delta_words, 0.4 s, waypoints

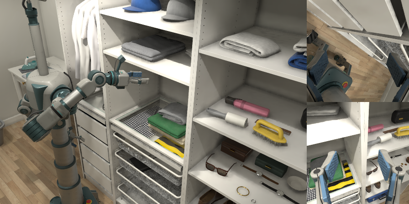R -45 553 1188, 88 18 44, 44 1 -90, 68. L -590 1453 1839, 67 73 13, 74 -66 -10, 96. Base. Camera 2133, 0 50 87, 100 0 0

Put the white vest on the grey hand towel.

R left 3 up 1 away 4 tipaway 0 L left 1 down 1 away 1 tipaway 0 B500493517
